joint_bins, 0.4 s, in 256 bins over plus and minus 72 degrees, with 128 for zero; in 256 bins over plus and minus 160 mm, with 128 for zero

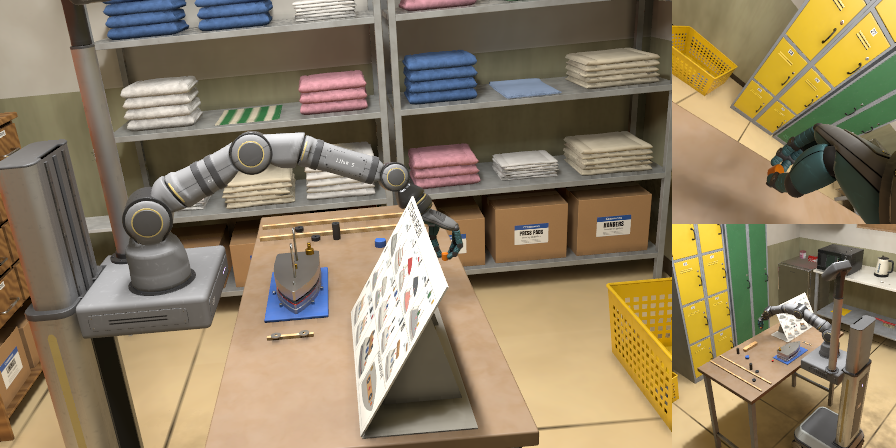R joints -10 58 -12 54 -5 33 26, 703 26 94, 0 0 -100, 97 -26 0, 9, tips 13 27 105, 20 47 105, 6 50 105. Torso joints 577. Base. Camera 495 -1364 728, -2 93 -36, 100 -1 -9

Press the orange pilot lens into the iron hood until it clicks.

128 128 128 128 128 128 128 0 128 128 128 128 128 128 128 128 128 128 127 143 128
